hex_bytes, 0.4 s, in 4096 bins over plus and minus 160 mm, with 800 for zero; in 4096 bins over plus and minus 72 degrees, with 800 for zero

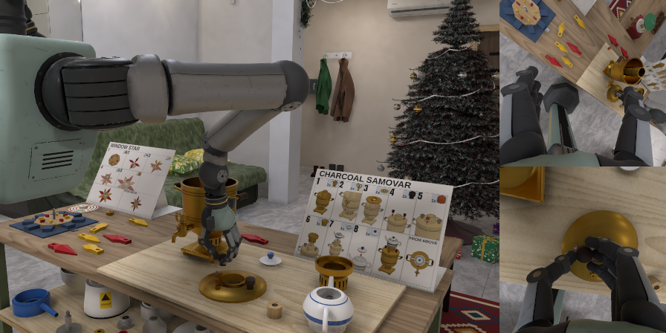R -69 449 1095, 8 99 14, 95 -3 -31, 22, tips 0 -18 144, 23 12 145, 0 22 147, -23 13 145. L -561 6 1260, 29 90 32, 95 -30 -1, 126, tips 0 76 145, 23 -74 147, 0 -74 147, -23 -74 147. Base. Camera 536, 0 19 98, 100 -1 0

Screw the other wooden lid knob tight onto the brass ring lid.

7CC73A8807E57E87FDF15800800800800800800800800800800800800800800800800800800000800800800800800800800800800800800800800800800
